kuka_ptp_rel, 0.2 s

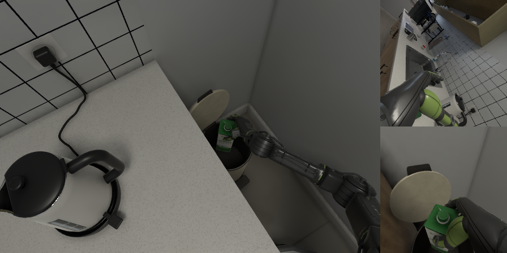R joints -11 39 19 88 8 -50 94, 424 -609 500, 58 5 -82, 8 -100 0, 62, tips 15 10 125, 21 87 125, 4 87 125, -13 87 122, -28 83 109. L joints 98 36 -37 124 51 -94 143, 433 81 1158, 56 -83 -5, -83 -56 8, 96, tips 15 12 123, 21 -106 124, 4 -106 125, -13 -107 122, -28 -104 102. Torso joints 153. Camera 387 -197 1480, 18 -37 -91, -96 -26 -8

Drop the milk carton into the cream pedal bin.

R: PTP_REL {A1 2.87, A2 -3.22, A3 -2.49, A4 -8.77, A5 -4.13, A6 7.62, A7 0.68}
R: GRIP(47.1)
